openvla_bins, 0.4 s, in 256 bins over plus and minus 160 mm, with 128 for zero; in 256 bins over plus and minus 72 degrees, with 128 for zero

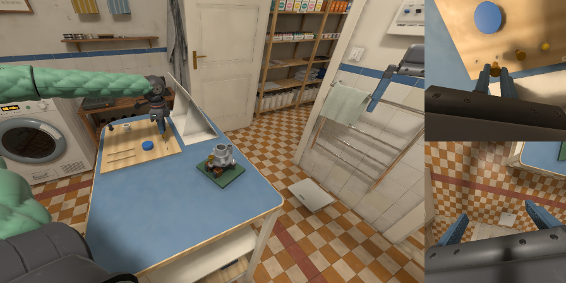R 406 -57 344, 0 81 58, -77 -37 52, 110. L -238 -56 806, 0 81 59, 3 -59 81, 20. Base. Head 26 36. Camera 1371, 0 -81 -59

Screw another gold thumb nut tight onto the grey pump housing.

128 128 128 128 128 128 255 163 110 60 129 91 102 23 128 128 128 128 128
